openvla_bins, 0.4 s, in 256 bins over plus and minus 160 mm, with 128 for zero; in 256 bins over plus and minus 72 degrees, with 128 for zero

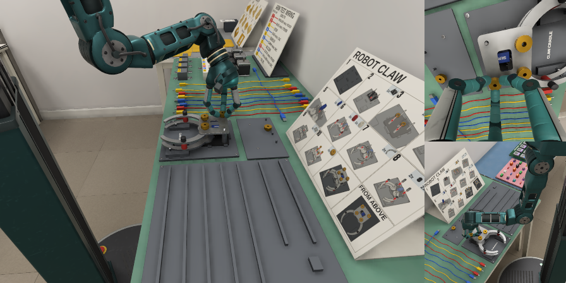R 32 -91 773, 2 81 59, -78 -35 51, 18, tips 0 -17 150, 14 8 151, -15 9 151. Base. Camera 446, -2 -81 -58

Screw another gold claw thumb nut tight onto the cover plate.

128 129 128 129 171 159 8 128 115 136 145 138 140 110 138 141 128 128 128
